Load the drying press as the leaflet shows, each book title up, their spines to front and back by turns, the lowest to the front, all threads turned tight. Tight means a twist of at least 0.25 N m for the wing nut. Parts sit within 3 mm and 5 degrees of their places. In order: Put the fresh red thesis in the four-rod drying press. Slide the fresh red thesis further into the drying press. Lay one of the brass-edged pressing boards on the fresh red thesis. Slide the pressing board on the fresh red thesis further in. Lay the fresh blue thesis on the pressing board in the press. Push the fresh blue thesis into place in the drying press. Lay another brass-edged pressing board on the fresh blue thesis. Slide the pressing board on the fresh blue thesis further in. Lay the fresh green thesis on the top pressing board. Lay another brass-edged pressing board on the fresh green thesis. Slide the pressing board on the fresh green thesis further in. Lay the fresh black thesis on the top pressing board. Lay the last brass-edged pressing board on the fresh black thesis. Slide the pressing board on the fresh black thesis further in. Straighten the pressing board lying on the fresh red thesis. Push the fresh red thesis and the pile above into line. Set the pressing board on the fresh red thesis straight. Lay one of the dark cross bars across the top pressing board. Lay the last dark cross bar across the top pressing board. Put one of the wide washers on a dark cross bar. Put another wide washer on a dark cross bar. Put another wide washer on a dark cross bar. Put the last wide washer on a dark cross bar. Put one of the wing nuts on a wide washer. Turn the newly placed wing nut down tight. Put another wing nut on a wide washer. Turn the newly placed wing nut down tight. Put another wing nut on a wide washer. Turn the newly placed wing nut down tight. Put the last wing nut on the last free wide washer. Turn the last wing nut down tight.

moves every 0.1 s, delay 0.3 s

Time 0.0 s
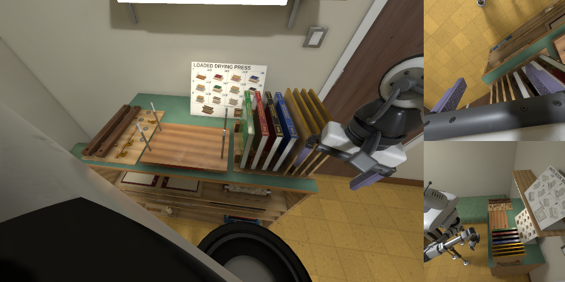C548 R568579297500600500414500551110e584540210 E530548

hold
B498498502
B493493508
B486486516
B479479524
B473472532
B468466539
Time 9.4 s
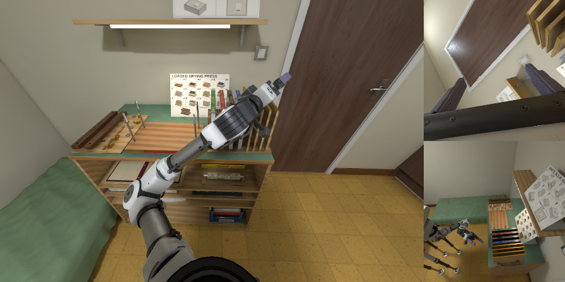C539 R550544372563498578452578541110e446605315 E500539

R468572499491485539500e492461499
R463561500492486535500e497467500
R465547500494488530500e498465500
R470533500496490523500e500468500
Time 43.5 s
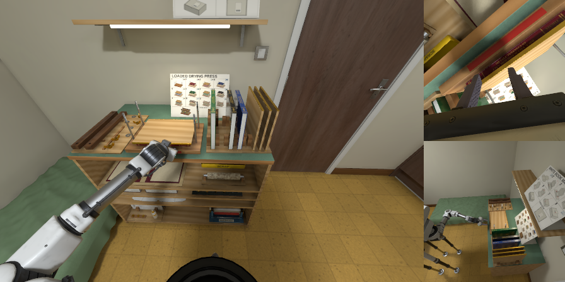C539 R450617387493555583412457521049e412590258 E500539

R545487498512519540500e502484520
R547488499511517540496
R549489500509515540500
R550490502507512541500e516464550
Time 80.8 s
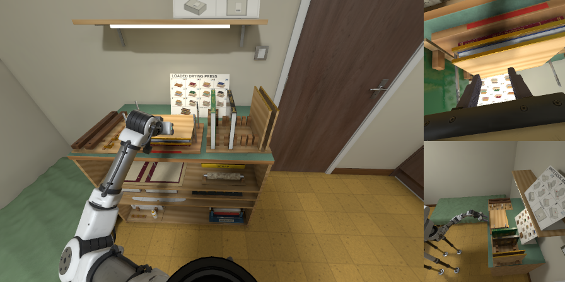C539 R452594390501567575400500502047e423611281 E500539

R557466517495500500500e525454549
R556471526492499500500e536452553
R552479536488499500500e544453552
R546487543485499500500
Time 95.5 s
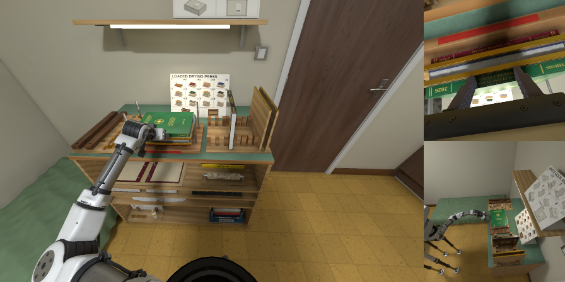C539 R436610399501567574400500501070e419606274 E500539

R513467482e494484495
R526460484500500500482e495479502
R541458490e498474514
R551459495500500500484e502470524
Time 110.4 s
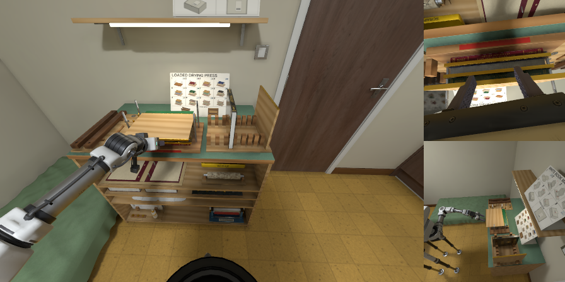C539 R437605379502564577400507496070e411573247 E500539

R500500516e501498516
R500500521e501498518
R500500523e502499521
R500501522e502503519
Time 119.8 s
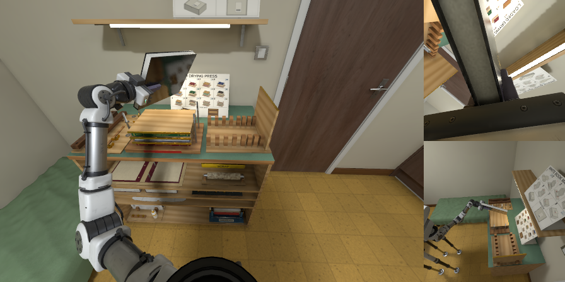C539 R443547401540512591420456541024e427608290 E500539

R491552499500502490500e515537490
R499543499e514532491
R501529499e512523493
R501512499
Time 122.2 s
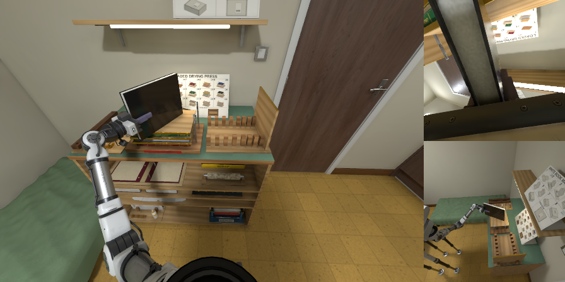C539 R429578401552499586414500552024e436629286 E500539

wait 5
R500500500500500500532
hold
hold
hold
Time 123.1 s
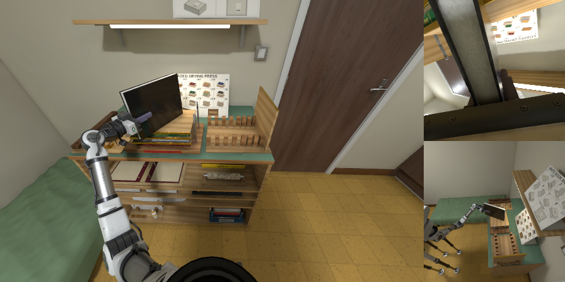C539 R429578401552500586414500552024e436629286 E500539

hold
hold
R500499499499500500500
R497493495495500502500
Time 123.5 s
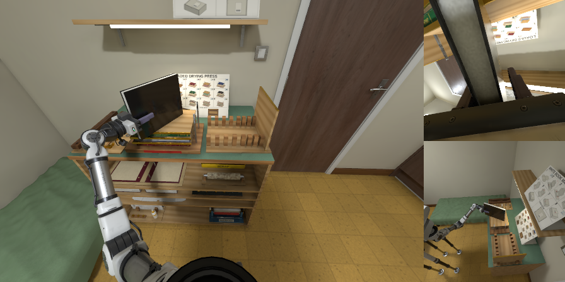C539 R429578401552500586414500552056e436629286 E500539

R493485490491500505500
R489474484487500508500
R487468481483500511500
R490466485479500514500
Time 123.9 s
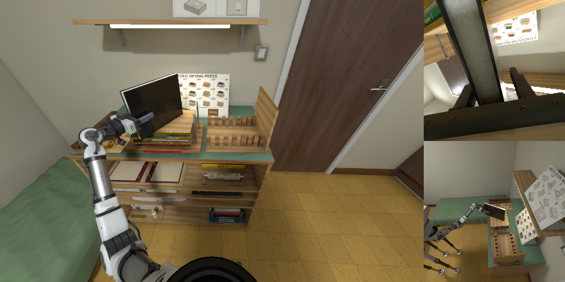C539 R429576400552504585414501552056e435628285 E500539

R495469493476500515500
R499472500475500515500e486421514
R502475505475500516496e496419517
R506482510475500516500
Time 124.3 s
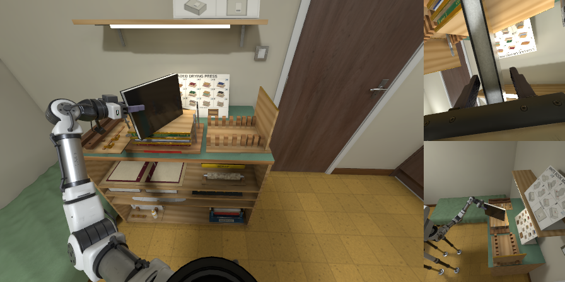C539 R425564394549533581415500552056e424609285 E500539

R511490516475500515489
R515501524476499515500
R517508528478499514497
R515510525482499511500
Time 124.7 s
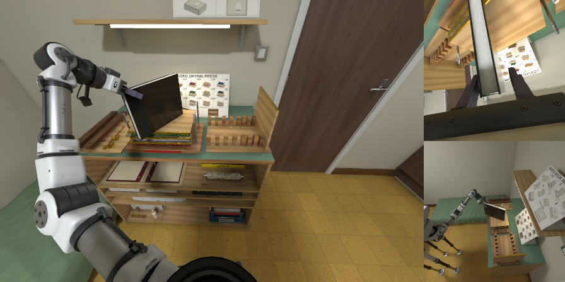C539 R426555396538568562415500552046e422577293 E500539

R511508519487500508500
R506505510494500505500
R502502504498500502460
R499501501500500501460
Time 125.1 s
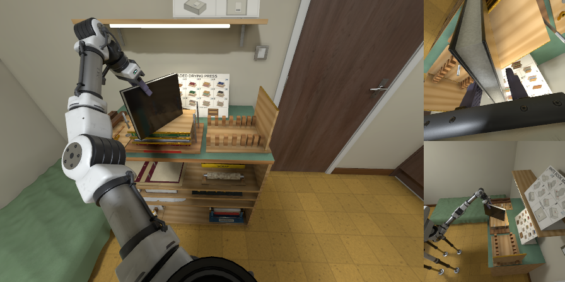C539 R432557406525589539414501552042e438556309 E500539

R500500501500500500472
hold
R500500501
hold
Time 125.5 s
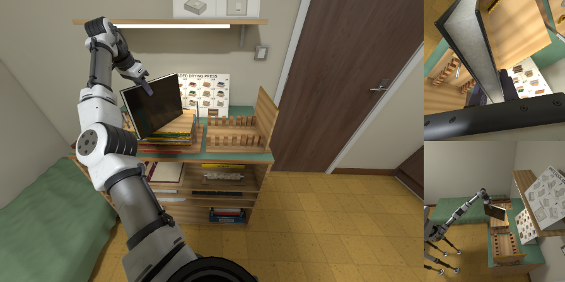C539 R433558408522591536415500552024e444552313 E500539

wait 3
R499497501502505502500
R497493501504512504500
R496487501507520507500
R496481500509524508500
R496481500513527509500
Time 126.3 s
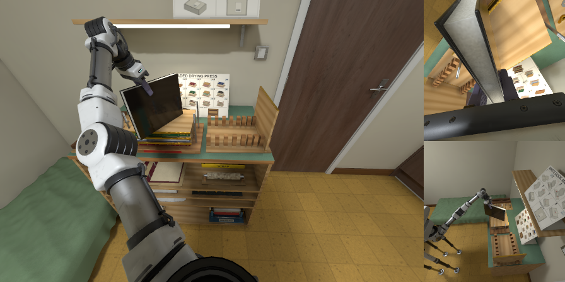C539 R433558408522591536416500554024e445551313 E500539

R494486501517527509500
R492498502521525508500e462530477
R494507501524523507500e455545473
R496514499525522506500e459554472
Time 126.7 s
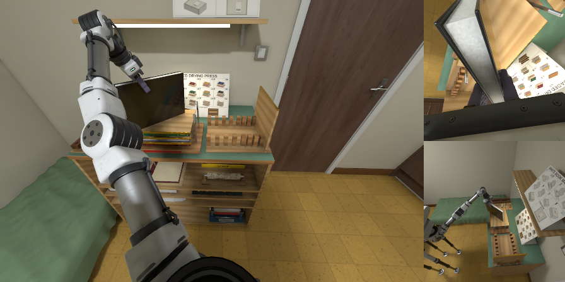C539 R432554408524589538438484577024e448547314 E500539

R497515499526521506500e468551476
R498515500527520506500
R497518501528519506500
R498524503530515504500
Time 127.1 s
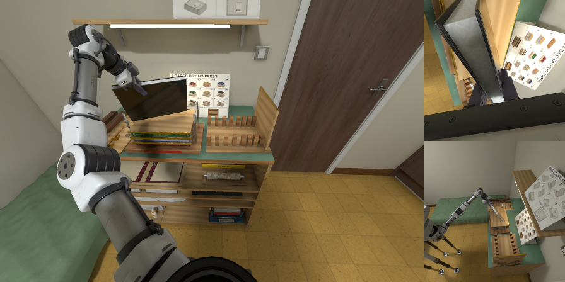C539 R429557409529578555471453583024e433563305 E500539

R498530504532510502500
R499532504531506500500
R499529503528504499500e511567482
R500525502520503498500e512548488
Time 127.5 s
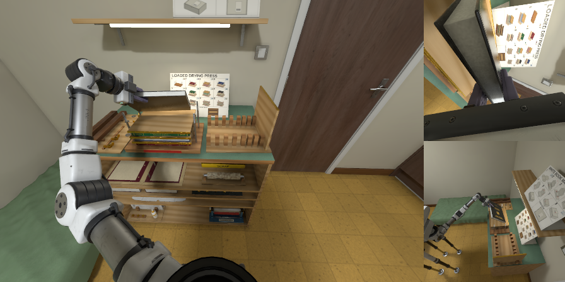C539 R428566410539557572497423563024e425585297 E500539

R500520502512502498500e511531494
R500510501e507516498
R501501500504500499500e503508498
hold
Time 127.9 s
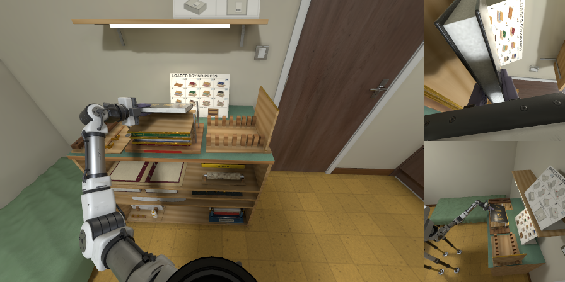C539 R427580411544529585501405532024e428611290 E500539

hold
hold
R500502502503500497500
R501507503
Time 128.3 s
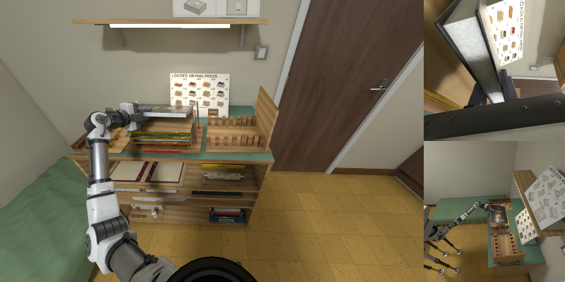C539 R427583412544527586502404530024e429614289 E500539

R501510503503499497500
R501509501503499498526
R500505500
hold
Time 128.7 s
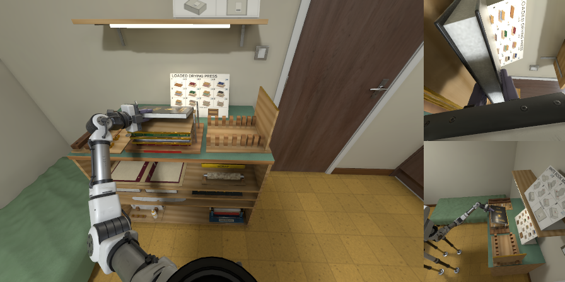C539 R428586413544527586500405530024e430615290 E500539

hold
hold
hold
hold
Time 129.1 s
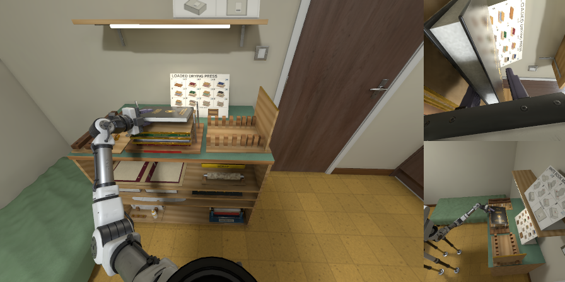C539 R427588413544524587499404527050e431618289 E500539

hold
R501503498493500500500
R500506497485500500500
R499507494480500501500
R498507491479500501500
R499507485485500500500e490483496
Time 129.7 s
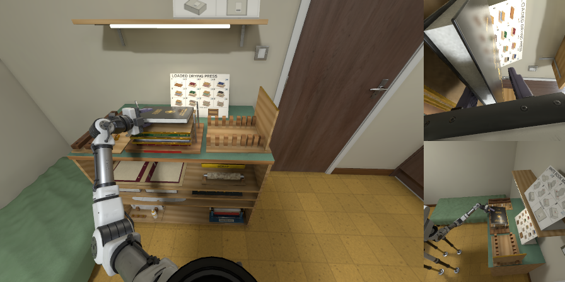C539 R428589413544526586499405530051e431618289 E500539

R499505480492500500500
R499503478
R499502477499500500500
R500500476
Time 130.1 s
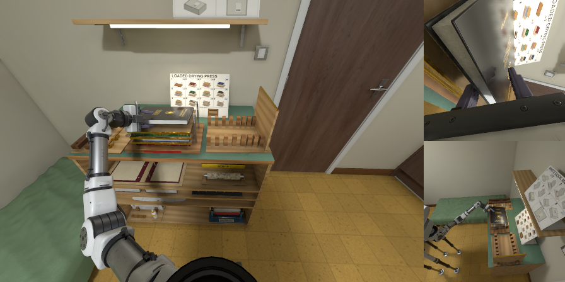C539 R427592410544547576499415553051e427609290 E500539

R500500475499499499503
R502501479497493494500
R504503485495487488511
R505504491492480483500
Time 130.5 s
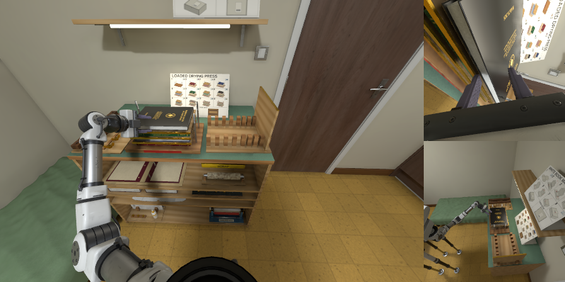C539 R427593401544549576499416555050e425613284 E500539

R506506494489474479518e503514488
R508507495488471476500e504513490
R508506495488471475500e505512494
R507506498488471475500e505509500
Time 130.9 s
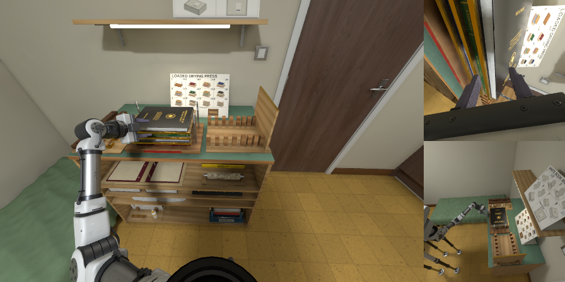C539 R428594394538548579478422558060e426619278 E500539

R507506501488471476500
R508507504488470476500
R508507505488470476503
R507506506489472477500
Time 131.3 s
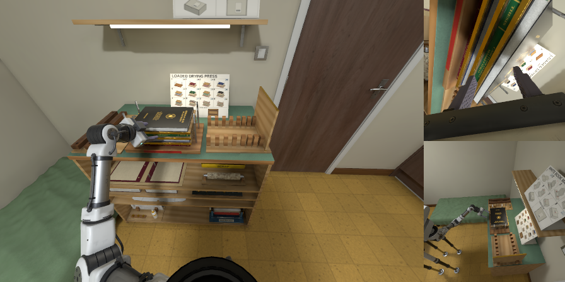C539 R431597392522552583433447551068e428624275 E500539

R506505505490475479500
R505504504492480483500
R504503502495486488500e502495509
R502501501497492494500
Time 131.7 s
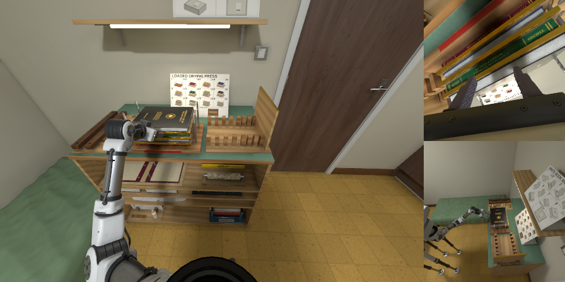C539 R434599394507561579405480524068e430624281 E500539

hold
R500500500
hold
hold
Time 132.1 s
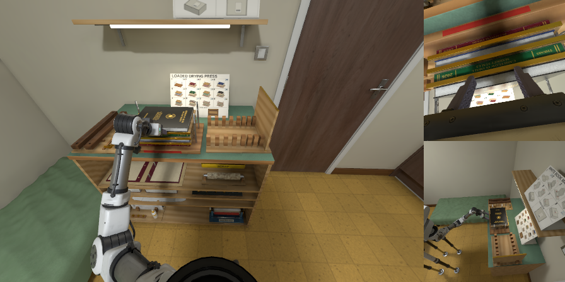C539 R436601395502567574400499503071e431623285 E500539

R499500504
R498500509
R499500510
R499500507
R500500505
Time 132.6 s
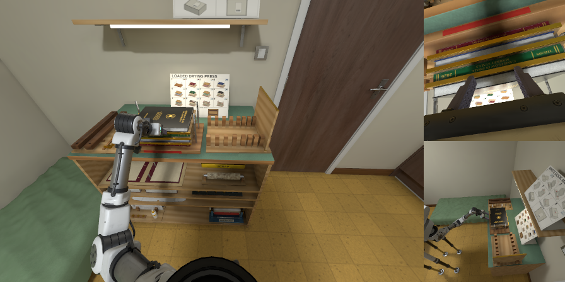C539 R436601396502567574400500503071e431623285 E500539

R500500504
hold
R500499501
R500491494
